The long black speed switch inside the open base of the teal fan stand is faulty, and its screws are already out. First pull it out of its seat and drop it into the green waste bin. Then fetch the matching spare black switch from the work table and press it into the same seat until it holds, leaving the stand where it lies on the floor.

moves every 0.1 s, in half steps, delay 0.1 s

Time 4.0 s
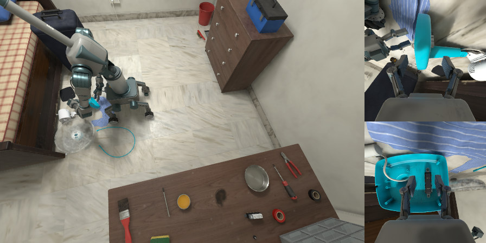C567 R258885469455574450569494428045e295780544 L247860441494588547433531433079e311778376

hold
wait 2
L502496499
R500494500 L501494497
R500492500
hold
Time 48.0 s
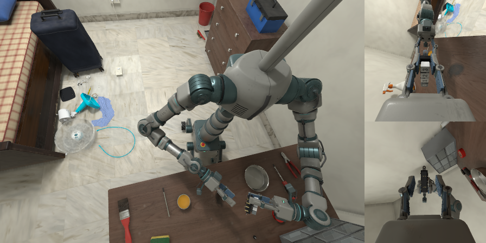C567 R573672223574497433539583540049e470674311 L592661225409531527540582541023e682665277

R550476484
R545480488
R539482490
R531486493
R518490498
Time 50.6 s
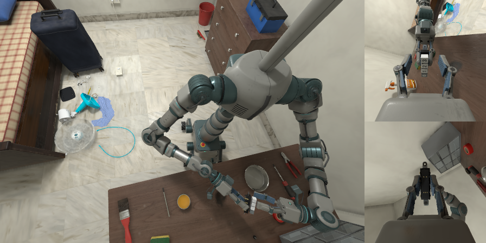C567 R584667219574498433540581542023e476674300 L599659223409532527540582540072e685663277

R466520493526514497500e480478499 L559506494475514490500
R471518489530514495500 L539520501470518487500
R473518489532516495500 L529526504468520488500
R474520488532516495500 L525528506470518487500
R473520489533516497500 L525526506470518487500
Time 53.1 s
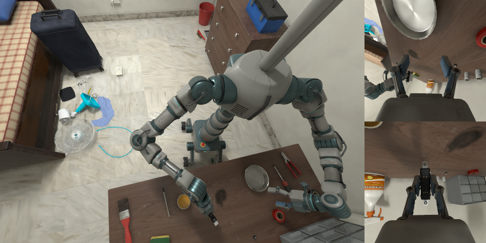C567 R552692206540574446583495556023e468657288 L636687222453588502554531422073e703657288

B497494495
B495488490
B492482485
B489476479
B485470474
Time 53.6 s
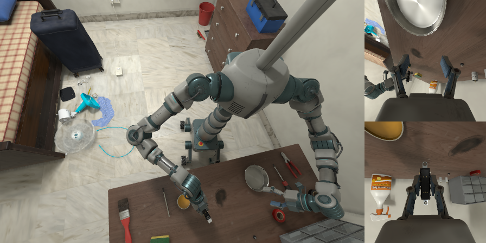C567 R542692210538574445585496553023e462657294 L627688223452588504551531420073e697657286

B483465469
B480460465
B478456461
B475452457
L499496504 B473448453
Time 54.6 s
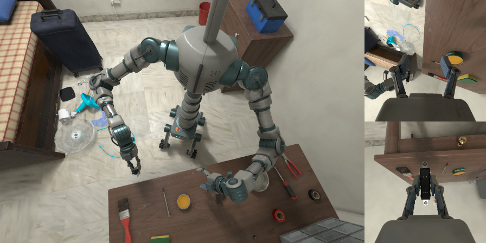C567 R451692262519574435597496523023e405657363 L536688248456588519523531408073e626657284

B466435442
B466435442
B466436443
B467437443
B468439445
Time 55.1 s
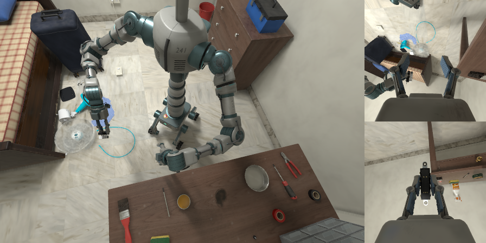C567 R401692312504574433600495501023e379657421 L481688280462588528502531405073e578657296

B469441447
B470444449
B472447452
B474450455
B477454459
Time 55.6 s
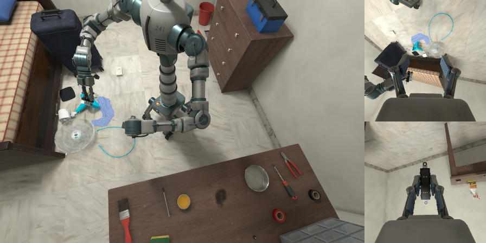C567 R366692370490574433598495480023e366657486 L437687321468588535482531406073e531657319

B479458463
B482463468
B484469472
B487474477
B490480482
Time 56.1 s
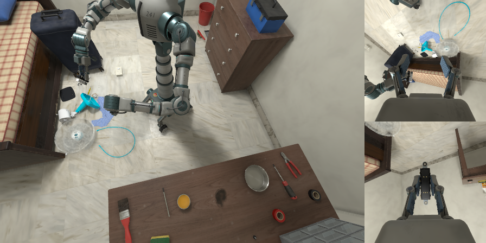C567 R351692405482574435595495469023e365657520 L416687348472588538472531409073e510657335

B494486487
B496492493
B500496495
B506492488
B513482474
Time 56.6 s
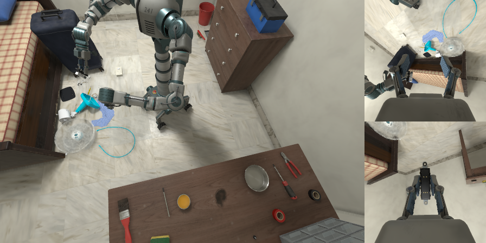C567 R348691414479574436594496465023e365657529 L411687355473588540468531410073e502657339

B520470459
B526460446
B530453437
B532450431
B533450429
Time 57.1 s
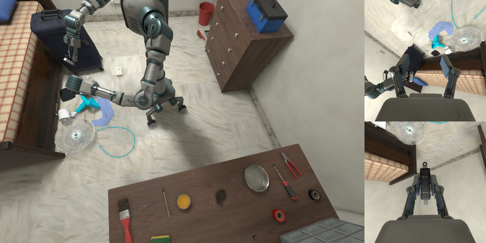C567 R319692446468574441586496449023e359656554 L370688376481588544452531418073e464657343

B531453432
B528458438
B524465447
B519473459
B512483474
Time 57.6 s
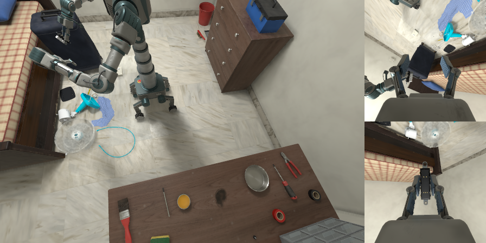C567 R293692494456574449572495431023e356657590 L327687415492588546435531431073e409657361

L507498489501500502500
hold
hold
hold
hold
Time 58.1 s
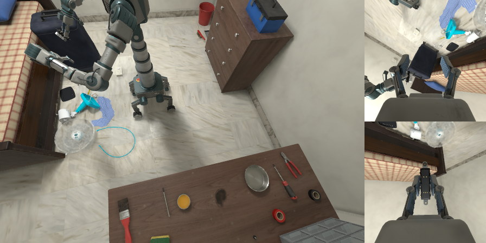C567 R292691498454574451570496429023e357657595 L323688418493588547433531433073e400656364

hold
L501494508
hold
hold
hold
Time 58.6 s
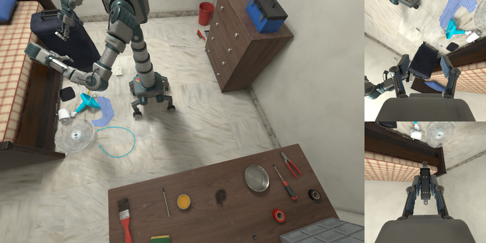C567 R291692500454574450570495429023e357657596 L323687420493588547433530433073e399656365

B501500500
B507500500
B518501500
B531502500
B541502500
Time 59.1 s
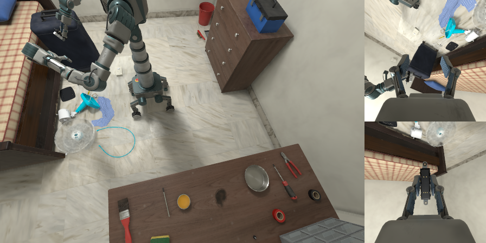C567 R287691498454573450570496428023e354657595 L319687418493588547432530433073e396656364

B550503500
B558503500
B563503501
B564503501
B564503500
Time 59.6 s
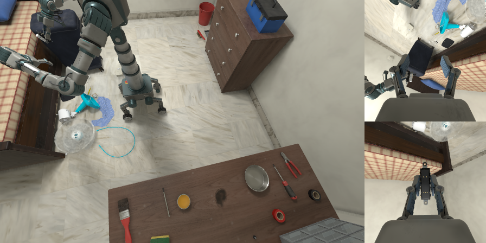C567 R258692489454574450570495429023e327657587 L289687409493588547433530433073e369656356

B562503500
B556503500
B548503500
B539502500
B529502500
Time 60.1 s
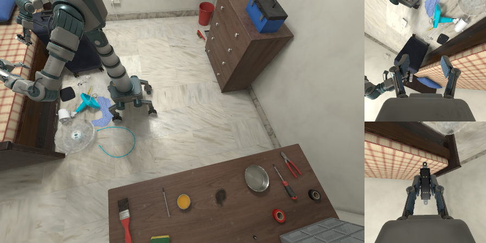C567 R228692480454574450570495429023e297657578 L260688400493588547433531433073e339656347

B517501500
hold
hold
hold
hold
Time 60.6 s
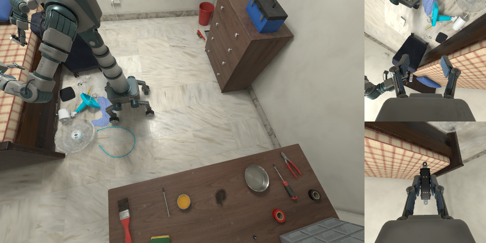C567 R223692479454574450570496429023e289657576 L255687399493588547433530433073e331656345

hold
hold
L503496501
hold
hold
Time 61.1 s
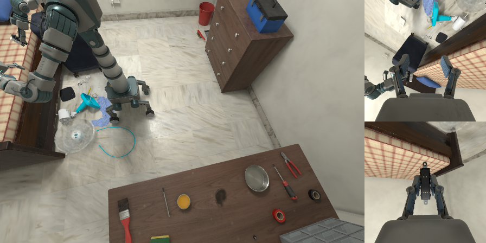C567 R223692479454574450570496429023e289657576 L255687399493588547433530433073e331656345

hold
R502498499
R502502499 L503502501
R503512501e501522496 L503512501e497518503
R503520501e501534496 L502522499e495532504
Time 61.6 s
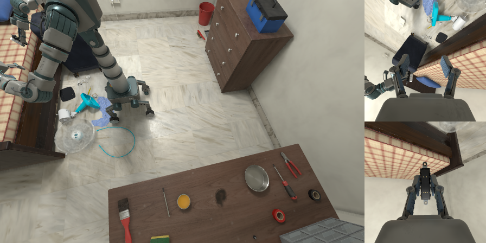C567 R223693479454574450570496429023e289657576 L255688399493588547433530433073e331657345

R502528499e499542496 L502528499e495538504
R502530499e498544494 L502532499e494542502
R504540501e499550496 L503540501e494548502
R503546501500500500500e499554496 L503546501e494550502
R500552500e500556494 L502552499e497552503
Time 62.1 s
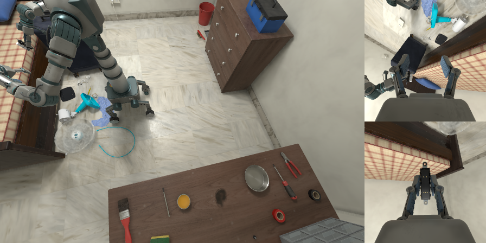C567 R223704479454574450570495429023e289671575 L255700399493588547433530433073e331670345

R502546499e498552494 L502546499e496550501
R502542499500500500500e497550497 L503542501e494548500
R503538501e497550497 L503540501499500498500e494548500
R503540501e497548497 L502540499e494548500
R503540501e497548497 L502540499e496546499
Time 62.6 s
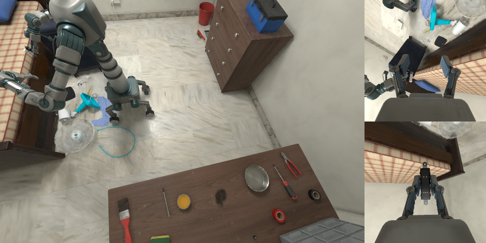C567 R223718479455574450570495429023e289685575 L255713399494588547433531433073e330683345

R502538499500500500500e495546498 L502538499e495546498
R502538499e495548498 L503538501e495546498
R503538501e495548498 L503538501502500499500e495548498
R503542501e495550498 L503540501e495550498
R502540499e495550498 L502540499e493550498
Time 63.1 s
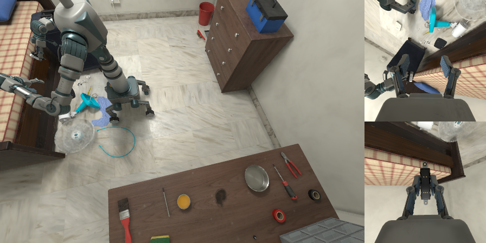C567 R223728479455574451570495429023e289695575 L255723399494588547433532433073e330693344

R502540499500500500500e495550498 L502542499e493548498
R502538499e495548498 L502540499e493548498
R502538499e493548498 L503538501e493548498
R502538499e495548498 L503538501e493548498
R503538501e495548498 L503538501e493546498
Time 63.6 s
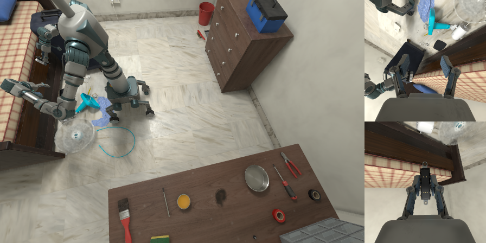C567 R223741479455575451570495429023e288710576 L255736399494588547433532433073e329709343

R503536501e495548498 L502536499e490546497
R502538499e493548498 L502538499e490548497
R502540499e492550496 L500540500e490548497
R502538499500500500500e495550498 L503540501e490548497
R502538499e495550498 L503538501e492548496
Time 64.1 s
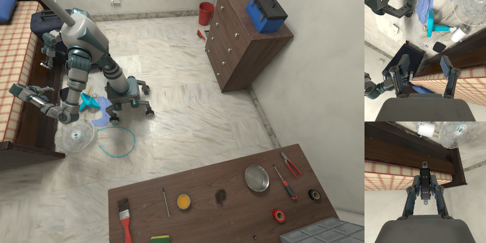C567 R223752479455575451570495429023e287723576 L255748399494588547433532433073e328722341

R500538500e493548498 L502538499e490548497
R500538500e493550498 L502538499e490548497
R502536499e495550498 L503538501e490548497
R502536499e495550498 L503536501e490546497
R502536499e495548498 L500536500e490546497
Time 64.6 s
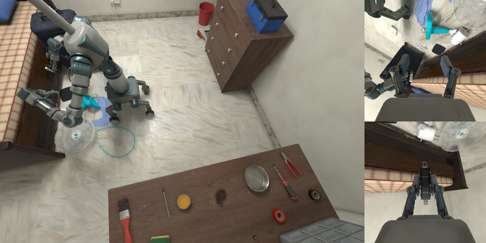C567 R223763479455575451570495429023e285736576 L255759399494588547433532433073e326734339

R502534499e495548498 L500536500e490546497
R500532500e495548498 L502534499e492546496
R500530500e493546498 L502530499e492544495
R500524500499500503500e491546499 L501524502e487542494
R500516500e493540498 L500516500499500503500e488536496
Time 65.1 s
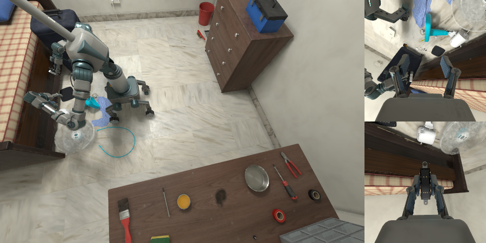C567 R223772479455575451570495429023e284746576 L255767399494588547433532433073e325744338

R500508500501500502500e494526496 L500508500e493522498
R502498499e498512494 Le496508499
L503498501
hold
hold
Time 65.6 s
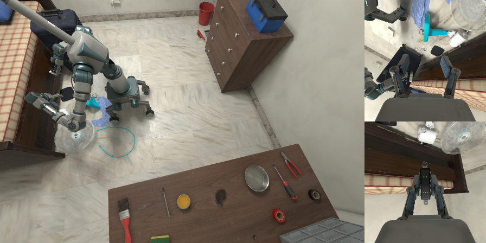C567 R223773479454574451570496428023e283752576 L255769399493588546433530432073e324748337

hold
R512520498 L501518508500500500506
R522544496 L498538518
R534570494 L497556527
R542584491 L496568531
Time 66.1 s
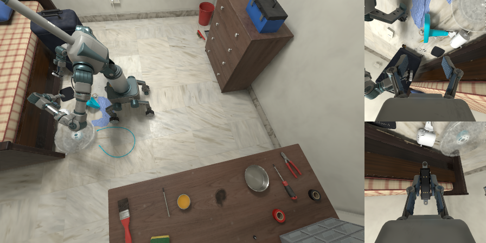C567 R226780478454574451570496428023e286753576 L254775402493588547433530433079e324750338

R545592490 L498574535
R545594490500498500500 L498576535
R544592493 L496576536
R544592493 L496576536
R546592492 L496574536
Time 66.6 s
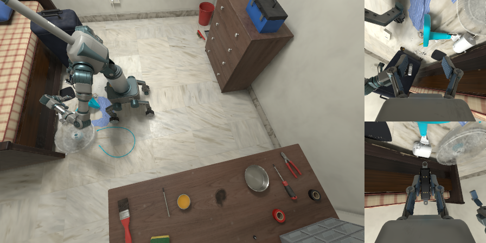C567 R237806475455574450570495429023e299762574 L253796411494588547433531433079e325759346

R546592492 L496574536
R544590493 L496574536
R544592493 L497574533500498500500
R545592490 L497574533
R545592490 L496574536
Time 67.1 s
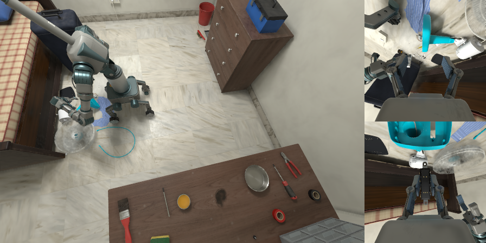C567 R249832473455574450570495429023e313769568 L251817420494588547433531432079e325767355

R544590493 L496574536
R540590494 L495572534
R534588494 L495570534
R525584498 L497568533
R517580500 L496562531
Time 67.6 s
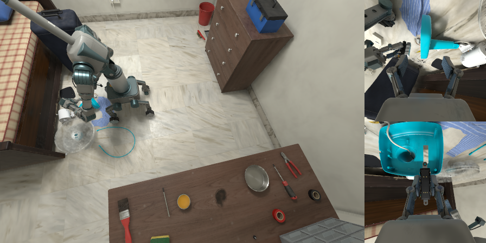C567 R259857470454574450570495429023e323776557 L250838430494588547433531433079e323774367

R511576500 L496558531
R504574501 L498556530
R501570502 L498552529
R501558502 L497540522
R501540502 L497528516
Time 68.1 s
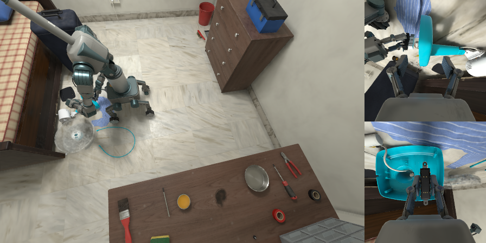C567 R260878470454574450570495429023e323782544 L249854438494588547433532433079e319777378

R503520501 L499512509
hold
L502496499
hold
L502498499
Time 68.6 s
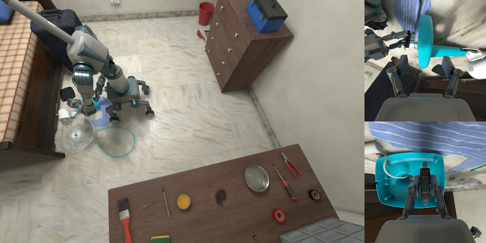C567 R260883470455574450570495429023e322783539 L249857440494588547433531432079e318778382

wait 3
R498498501
hold
R498498501
hold
hold
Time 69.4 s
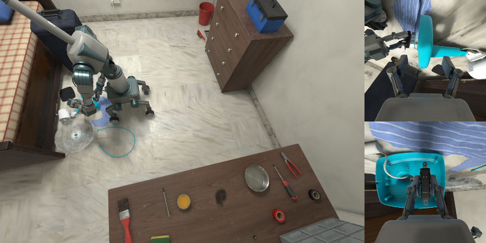C567 R260883470455574450570495429023e321783539 L249857440494588547433531432079e318778382

hold
R490504484500502500500 L496520512500502500500
R478510470498504501500 L491542522500504500500
R473512465498504501500 L491546527500504500500
R475510471500504500500 L493540522
R475508473 L497536520
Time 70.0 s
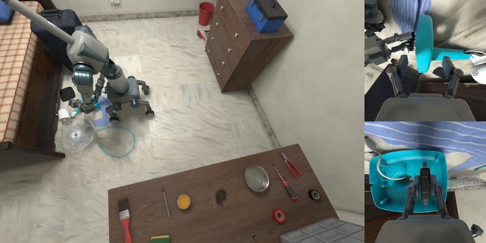C567 R255886464453573450569495427023e317785529 L247866444495588548432532434079e312778392

R479508478 L498532518
R487502488 L500516511
hold
R502496499
L500496500500502500460
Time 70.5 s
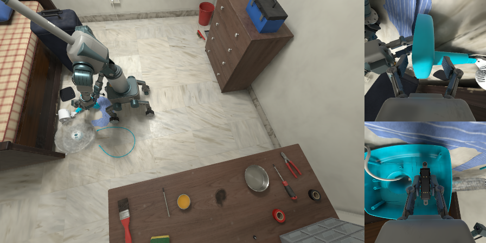C567 R252887460453574451568495427023e314786525 L247872447495588547432532434079e310777397

L500496500500502500460
R500496500 L500496500500500500460
L502496499498500501460
L502496499501500502460
L501496497500500500490
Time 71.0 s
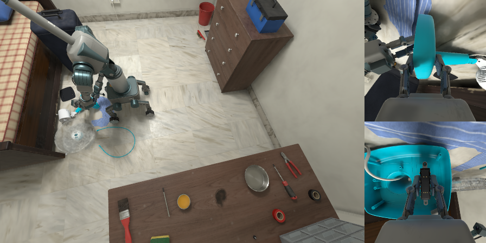C567 R252887460453574451568495427023e314786525 L246872447495588547431531435044e310777397

L502496499500500500490
L500496500500500500490
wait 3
L503496501
hold
hold
R501496496500502500500
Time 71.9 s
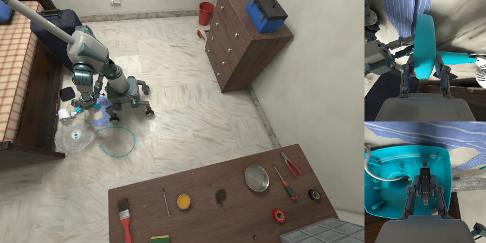C567 R252887460453574451568495427023e314786525 L246872447495588547431530434044e310777397

R499496492
R494500489501502502500
R490502489
R487502488
R485500486
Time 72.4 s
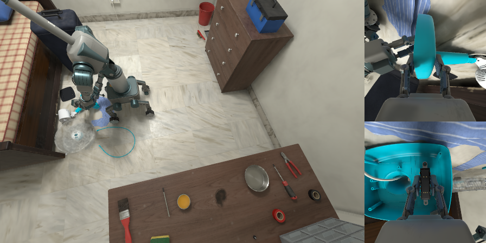C567 R250888458452573452567495426023e313786521 L246872447495588547431530434044e310777397

R487502488
R489502487
R488500490
R491500493
R491502493
